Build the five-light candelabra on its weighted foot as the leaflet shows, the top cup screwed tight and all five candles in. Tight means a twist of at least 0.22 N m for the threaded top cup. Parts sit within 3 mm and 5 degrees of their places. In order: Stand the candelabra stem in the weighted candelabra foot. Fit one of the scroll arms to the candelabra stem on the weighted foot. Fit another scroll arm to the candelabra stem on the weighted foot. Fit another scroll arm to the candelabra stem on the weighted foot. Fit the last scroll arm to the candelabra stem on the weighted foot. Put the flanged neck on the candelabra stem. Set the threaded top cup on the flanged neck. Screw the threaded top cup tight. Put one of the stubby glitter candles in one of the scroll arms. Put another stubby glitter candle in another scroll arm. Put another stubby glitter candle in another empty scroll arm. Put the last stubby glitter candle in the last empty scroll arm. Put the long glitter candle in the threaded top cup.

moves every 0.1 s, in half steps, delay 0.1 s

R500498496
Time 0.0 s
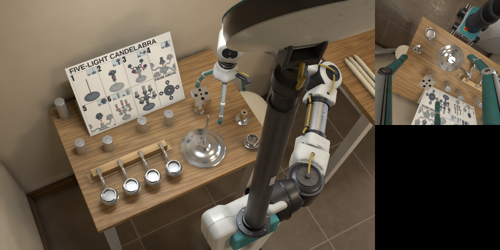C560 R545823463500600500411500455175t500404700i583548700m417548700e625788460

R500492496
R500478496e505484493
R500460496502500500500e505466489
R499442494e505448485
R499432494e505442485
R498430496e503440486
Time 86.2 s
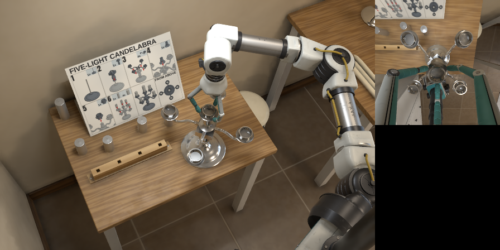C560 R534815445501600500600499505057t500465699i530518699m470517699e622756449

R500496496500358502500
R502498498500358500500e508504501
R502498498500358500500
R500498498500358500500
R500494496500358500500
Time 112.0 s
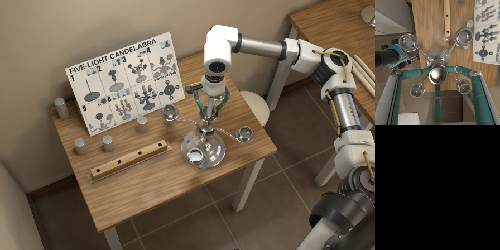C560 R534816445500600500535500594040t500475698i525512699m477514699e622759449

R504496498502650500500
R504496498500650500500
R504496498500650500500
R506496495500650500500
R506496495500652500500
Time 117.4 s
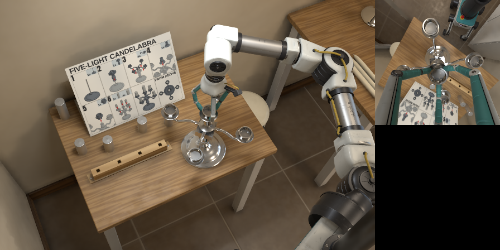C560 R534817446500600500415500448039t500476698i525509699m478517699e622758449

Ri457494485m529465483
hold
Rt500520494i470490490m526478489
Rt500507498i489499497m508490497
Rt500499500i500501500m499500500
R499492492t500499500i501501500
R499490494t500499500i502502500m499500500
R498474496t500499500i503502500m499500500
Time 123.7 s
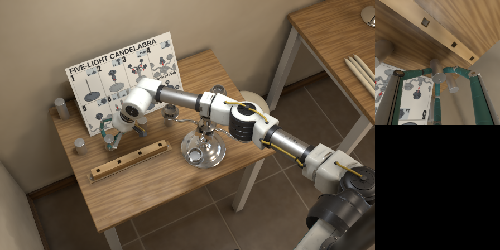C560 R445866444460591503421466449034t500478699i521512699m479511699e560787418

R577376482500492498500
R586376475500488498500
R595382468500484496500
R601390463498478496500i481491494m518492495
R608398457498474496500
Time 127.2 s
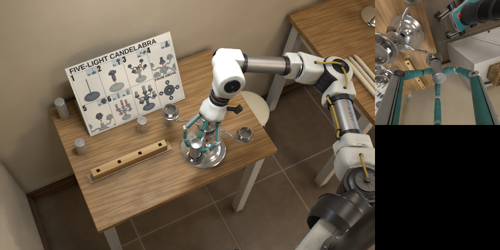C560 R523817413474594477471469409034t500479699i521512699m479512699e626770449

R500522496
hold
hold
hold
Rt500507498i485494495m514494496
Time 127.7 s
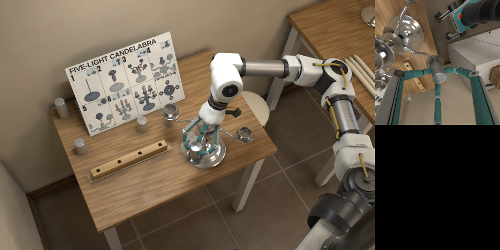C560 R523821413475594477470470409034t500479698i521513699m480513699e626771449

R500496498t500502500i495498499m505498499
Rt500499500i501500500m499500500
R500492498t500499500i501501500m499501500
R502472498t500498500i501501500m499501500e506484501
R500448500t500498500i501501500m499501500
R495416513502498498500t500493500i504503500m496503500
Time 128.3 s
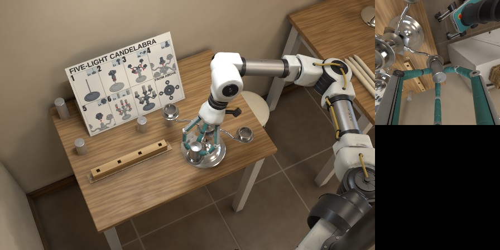C560 R523818413475594477470470409039t500477699i524514699m478514699e626769449

R485398530504496496500t500491500i507504500m493503500
R469406568509492493500t500492501i505502500
R454428603515488488500
R445462628519484486500t500498500
R442490641520482484500t500499500
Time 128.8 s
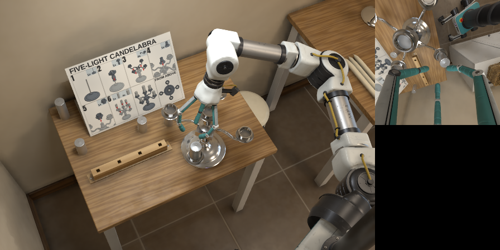C560 R519802424479596480473475407055t500467700i530517700m471517700e617761449

R442514643522482484500
R442532641522482484500
R447560630521484486500
R452586618519484486500
R462614598517488490500
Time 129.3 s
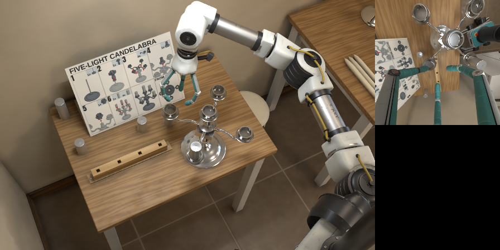C560 R506807457493599492485491402056t500466700i530517700m471517700e594756443

R470632580513490491500
R478648557512492495500
R484656540508494495500
R491658525
R495650515506498499500
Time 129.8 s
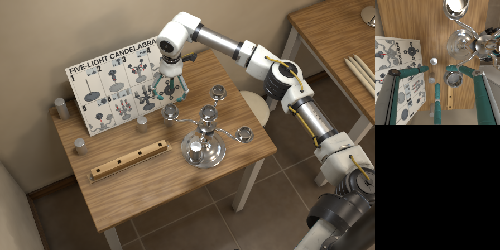C560 R500836472500600498491498400056t500466700i530517700m471517700e583768439

R499624506
R500594500
R500554498
hold
hold
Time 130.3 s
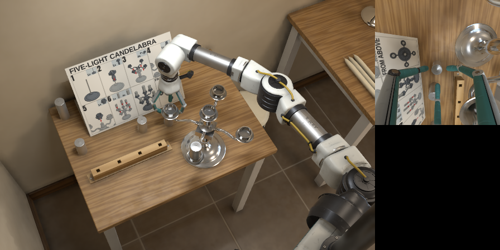C560 R500858474500600500492500400056t500466700i530517700m471517700e581777437

hold
R502498496
hold
R502510496
R502534498
R502554498
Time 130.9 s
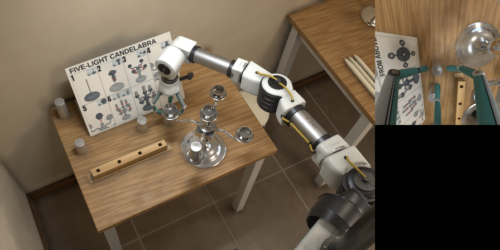C560 R500860474500600500492500400056t500466700i530517700m471517700e582777437

R502564498
R500550498500500500500
R502530496
hold
hold
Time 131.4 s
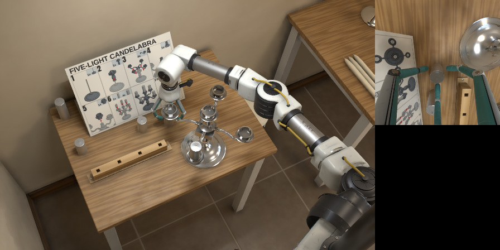C560 R500871474500600500492500400056t500466700i530517700m471517700e579783435

hold
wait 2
Rt500506500i495497500m505497500
Rt500511500i490495500m510494500
Rt500512500i489494500m510494500
Rt500512500i489494500m510494500
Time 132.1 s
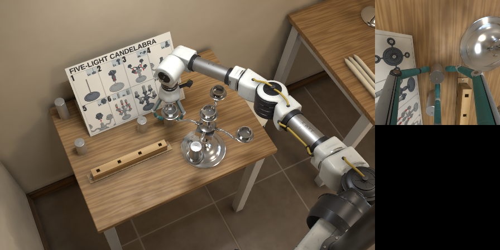C560 R500871474500600500492500400044t500472700i525514700m475515700e579783435

Rt500502499i499499499m502498499
Rt500505498i495497498m508495497
Rt500509496i490494495m513491494
Rm512492496
R502480496
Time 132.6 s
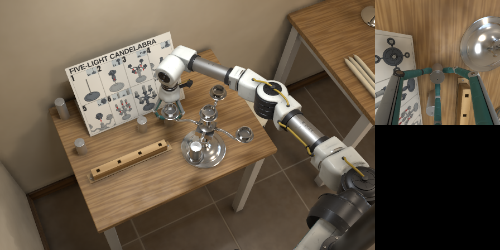C560 R500871474500600500492500400033t500477699i519511699m480513699e579783435

R500454496i490495497
R500416498
R500382496
R502358496t500510498i489493497m513491496
R502346496t500511497i487492496m515489495
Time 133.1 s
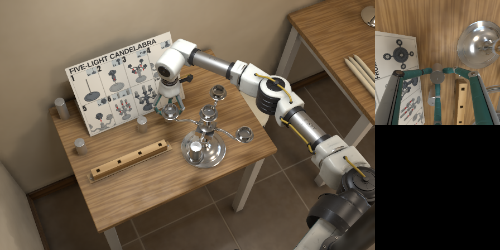C560 R500860474500600500492500400033t500477699i519511699m480513699e581777437

R505344493t500513496i485491495m516488494
R511344491i485492495
R522348484
R536350474t500512497
R552360462
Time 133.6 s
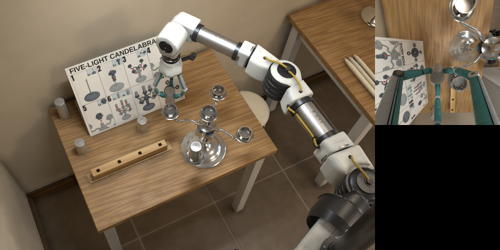C560 R502825473500600500492500400032t500478699i519511699m480512699e587759440

R570370453
R587384445
R600398437
R609412430e611454519
R615426426e620446512
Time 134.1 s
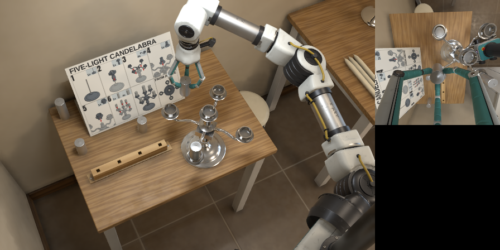C560 R516801464499600501492501400032t500477699i518511699m480512699e601751445

R621436421e623448505
R624446419e623458499
R626460419e622474495
R628474416e622490491
R624502419
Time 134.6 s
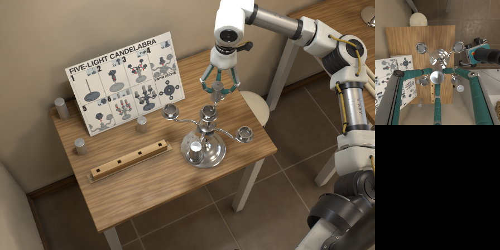C560 R542788449499600501492501400032t500477699i518511699m480512699e627741446

R615538424
R594576438
R568608455
R541616470i486491496m517488494
R520602484
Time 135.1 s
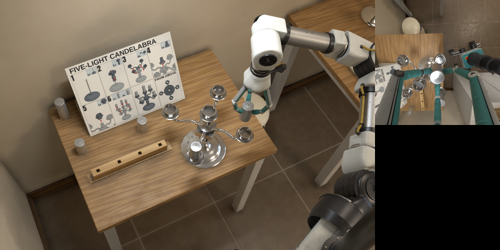C560 R565798435499600501492501400032t500477699i518511699m480512699e650747445

R507570489
R501536494
R500514496
hold
hold
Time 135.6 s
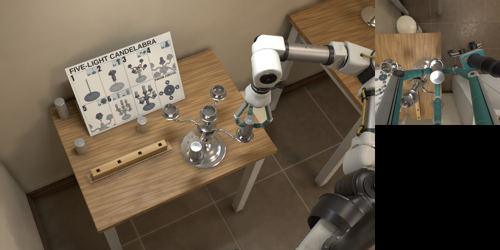C560 R567813434500600500492500400032t500477699i518511699m480512699e654753445

hold
R500506498498500498500
R500516500
R498524500
R498526500
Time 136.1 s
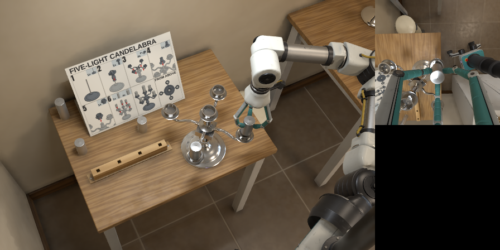C560 R567815434501600499492499400032t500477699i518511699m480512699e654754445

R500524498
R502524496
R502516496e512502497
hold
Ri487490495
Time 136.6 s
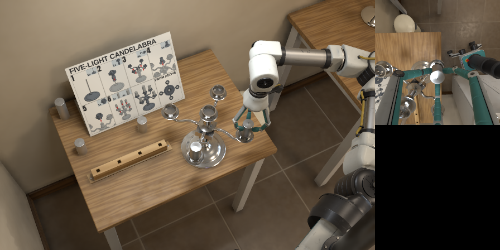C560 R567820434501600499492499400032t500477699i518511699m480512699e654756445

hold
hold
hold
Rt500506498i493496497m508494497
Rt500501500i499500500m500500501
Rt500499500i501501500m499501500
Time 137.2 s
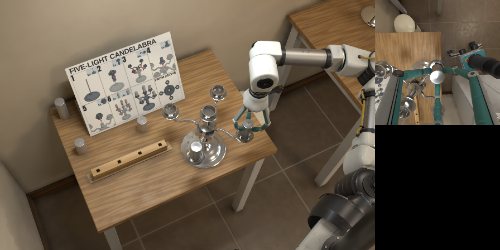C560 R567820434501600499492499400033t500476699i519511699m480512699e654755445

R500492498t500499500i501501500m499501500
R500478496t500498500i502501500m499501499
R500460496t500497500i502501500m498501500
R500438496t500492500i508504500m493503500
R500424496t500492500i508504500m493503500
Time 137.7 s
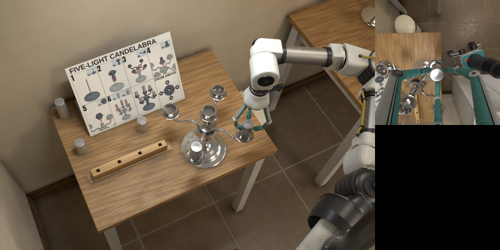C560 R567816434501600499492499400040t500473699i522513699m477514699e654754445

R500428496
R500440496i503502500
R500464496
hold
R500492496
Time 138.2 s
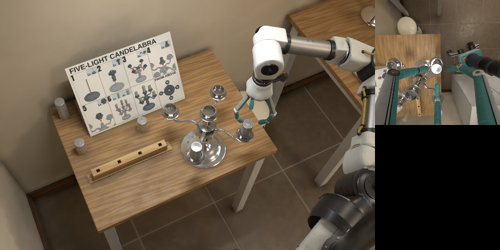C560 R567804434501600499492499400055t500466699i530517699m471517699e653751445

hold
hold
hold
R500498498 B503499501
B513495504
B528490509
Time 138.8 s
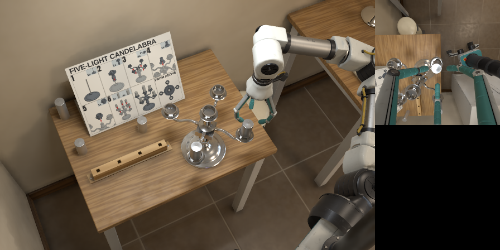C560 R567804434501600499492499400056t500466699i530517699m471517699e652750445

B541485513
B550482516
B554480518
B555480518
B550482516
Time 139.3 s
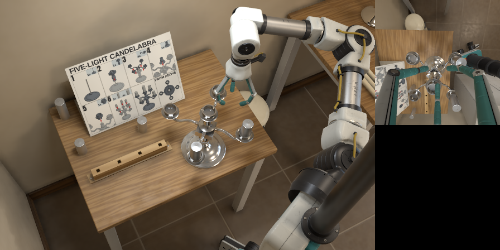C560 R548804456501600499497499400056t500466699i530517699m471517699e631751474

B542486513
B530490510
B515495505
hold
hold
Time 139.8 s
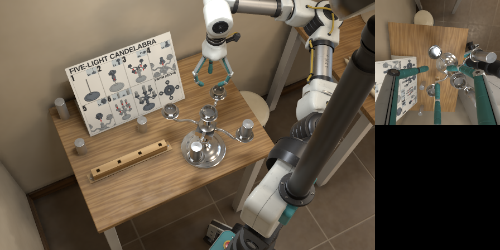C560 R535804470501600499501499400056t500466699i530517699m471517699e618750488

hold
hold
hold
hold
hold
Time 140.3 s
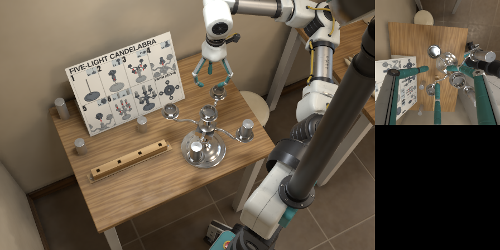C560 R535804469501600499501499400056t500466699i530517699m471517699e619750487

hold
hold
hold
R479490496500502500500
R455486495500506500500
R413498493500510500500
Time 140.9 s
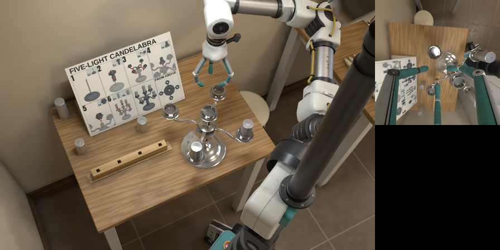C560 R534803469501600499501499400056t500466699i530517699m471517699e616750488

R378520490502514500500
R356538489502518500500
R346548488502520502500
R348558488502520502500
R356570489502518504500e378518484
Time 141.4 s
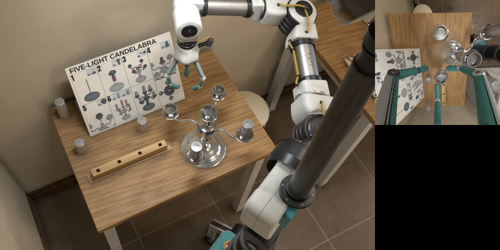C560 R510808468502600499490499400056t500466699i530517699m471517699e594748488

R368588491502516504500e388526481
R383606492502514504500
R403626494502512502500
R423640494502510504500
R445646496502508504500
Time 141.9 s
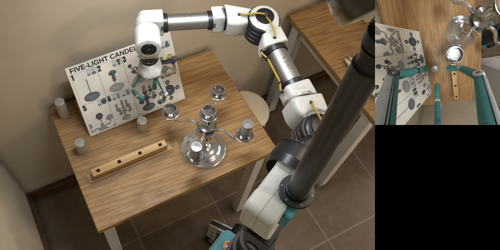C560 R482828466501600499479500402056t500466699i530517699m471517699e569754483

R465644496
R482622498
R492594499
R498554498
hold
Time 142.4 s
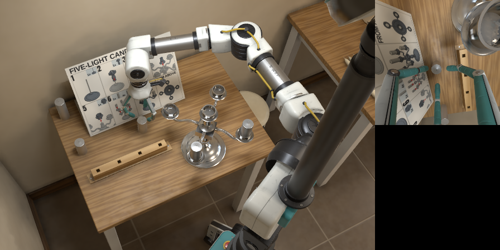C560 R474857465500600500476500403056t500466699i530517699m471517699e561769480

hold
hold
hold
R498522498
R496546498
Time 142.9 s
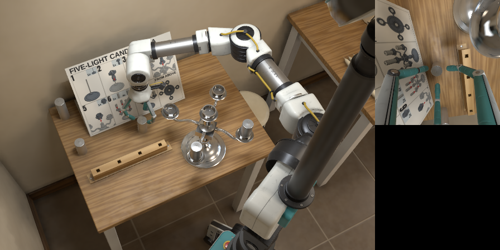C560 R474859465500600500476500403056t500466699i530517699m471517699e561770480

R496564498
R498562498
R500542498500500500500
hold
hold
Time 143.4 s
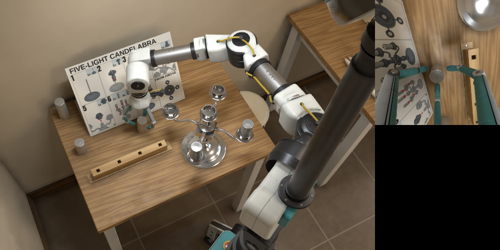C560 R474871465500600500476500403056t500466699i530517699m471517699e559776479

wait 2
Rt500505500i496497500m505497500
Rt500510500i491495500m509495500
Rt500511500i490494500m510494500
Rt500511500i490494500m510494500
Rt500502500i490495500m500499500
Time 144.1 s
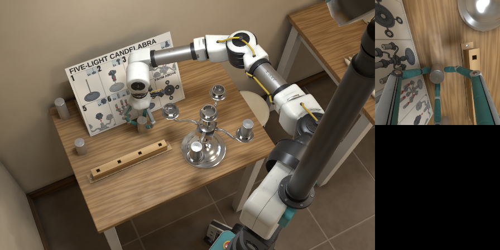C560 R474871466500600500476500403038t500475699i522513699m478513699e559776479

Rt500503499i496498499m505497498
Rt500507497i492495496m511493495
Rt500510497i492495496m515493495
R500484498i491494496m513493496
R500458498t500508498i490494497m511493497
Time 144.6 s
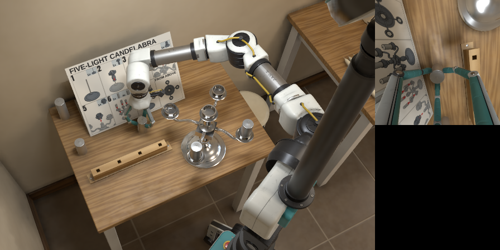C560 R474871466500600500476500403033t500477699i520511699m480512699e559776479

R500422498e505460508
R500388496e509444509
R502366496t500509498i487494496m513491496e511434509
R506354497t500511497i486493495m514490495
R518354500t500512496i484492494m516489494
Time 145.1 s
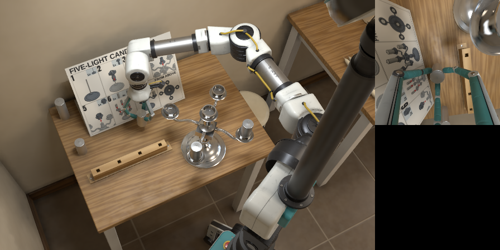C560 R474852466500600500476500403033t500477699i519511699m480512699e561764481

R534356502i485491495
R557366504m517490494
R577374508
R596390512
R610404515
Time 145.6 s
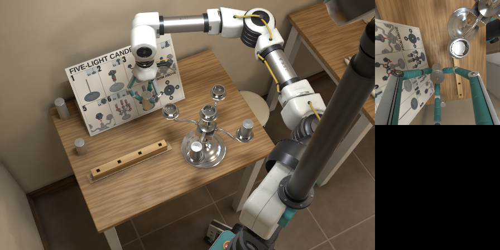C560 R484823467499600500476500403033t500477698i519511699m480511699e574752485

R622420518
R630434517
R635446518e628490511
R639454518e633496504
R641462520e637506498
